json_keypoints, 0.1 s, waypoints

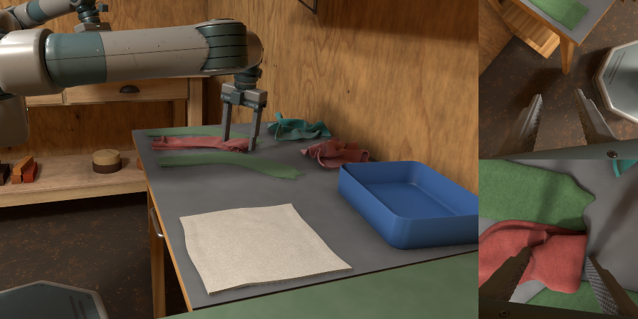R 674 -138 822, -4 8 -100, 43 -90 -9, 84. L 422 336 970, 19 -28 -94, -82 -57 0, 48. Base. Camera 76 -1135 1203, 48 80 -35, 86 -51 3
{"right": {"points": [679.3, -148.1, 941.3, 651.8, -91.4, 826.7, 697.0, -184.7, 817.0]}, "left": {"points": [398.3, 369.7, 1083.2, 393.5, 316.1, 970.6, 449.5, 355.1, 970.3]}, "base": [0.0, 0.0, 0.000]}

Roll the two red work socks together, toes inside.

{"right": {"points": [681.4, -153.5, 939.2, 655.1, -99.7, 825.5, 694.9, -182.1, 814.6]}, "left": {"points": [398.2, 370.1, 1082.5, 393.4, 316.4, 970.0, 449.5, 355.4, 969.7]}, "base": [0.1, 0.1, 0.000]}
